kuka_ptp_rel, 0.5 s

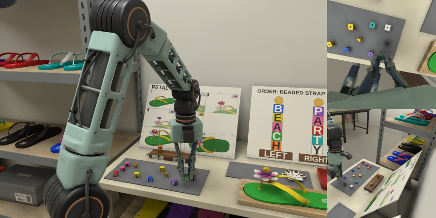R joints 28 16 24 114 -8 51 -35, 447 -51 49, 1 0 -100, 58 -82 0, 15. Torso joints 271. Base. Camera -305 -390 502, 84 47 -27, 48 -88 -3

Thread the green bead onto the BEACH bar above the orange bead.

PTP_REL {A1 -10.43, A2 3.01, A3 0.83, A4 -13.66, A5 -0.91, A6 11.10, A7 19.29}
GRIP(8.2)
